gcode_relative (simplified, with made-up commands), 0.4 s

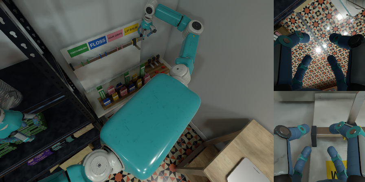R 471 -503 373, 22 -4 -98, 83 53 16, 48, tips 0 -31 123, 31 0 123, 0 31 123, -31 0 123. L 294 359 516, 1 0 -100, 0 -100 0, 48, tips 0 31 123, 30 0 124, 0 -30 124, -30 0 124. Base. Camera -63 188 976, 33 -39 -86, -74 -67 1

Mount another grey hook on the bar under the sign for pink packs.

T1 G91 G1 X-29.0 Y-69.3 Z-48.4 A-0.6 B-1.3 C0.0 S48.0
T2 G91 G1 X0.0 Y0.0 Z0.0 A0.0 B0.0 C0.0 S48.0
